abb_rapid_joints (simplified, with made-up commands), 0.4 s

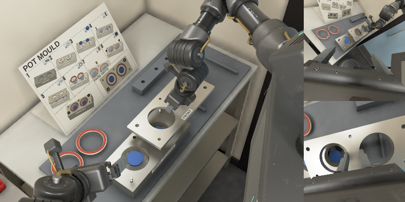R joints 84 62 -112 136 -74 -39 4, 382 -394 947, 29 -13 -95, -38 -92 0, 32. L joints 88 36 -65 118 -62 16 -66, 459 35 1234, -4 -75 -66, -91 -24 32, 110. Torso joints 841. Base. Camera 223 426 2001, 17 -61 -78, -97 -26 -1
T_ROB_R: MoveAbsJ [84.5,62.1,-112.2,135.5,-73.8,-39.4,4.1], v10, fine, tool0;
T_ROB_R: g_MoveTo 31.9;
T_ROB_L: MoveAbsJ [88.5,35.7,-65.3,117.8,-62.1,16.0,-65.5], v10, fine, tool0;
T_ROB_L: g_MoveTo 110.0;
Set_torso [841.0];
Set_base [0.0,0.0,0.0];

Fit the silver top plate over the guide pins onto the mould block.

T_ROB_R: MoveAbsJ [91.9,41.7,-122.5,134.6,-73.9,-37.7,24.3], v300, fine, tool0;
T_ROB_R: g_MoveTo 22.2;
T_ROB_L: MoveAbsJ [88.4,35.8,-65.3,118.1,-62.0,15.9,-65.4], v10, fine, tool0;
Set_base [0.1,0.0,0.0];
